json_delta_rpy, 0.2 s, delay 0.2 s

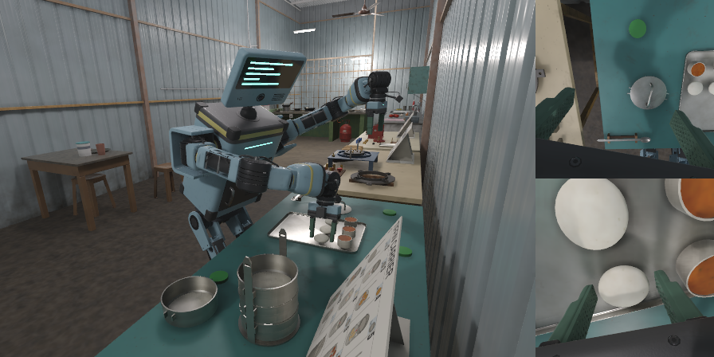R 492 -36 23, 4 -21 -98, 98 18 0, 66. L 499 390 365, -1 0 -100, 0 -100 0, 110. Base. Camera 986 -897 534, -63 72 -28, 76 65 -3

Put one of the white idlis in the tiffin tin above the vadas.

{"right": {"grip": 0.46}}
